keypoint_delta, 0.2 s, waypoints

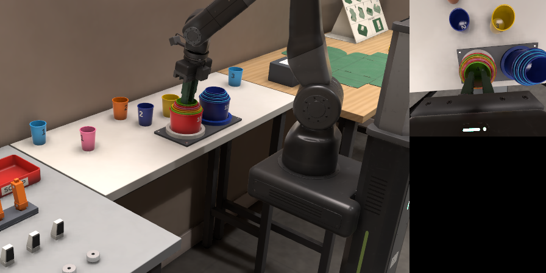R -14 566 1459, -12 99 10, 62 0 79, 16. Base. Camera 1478, 3 42 91, 100 -6 0

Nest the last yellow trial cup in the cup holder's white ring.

R485463539500501499500501499 B500500499
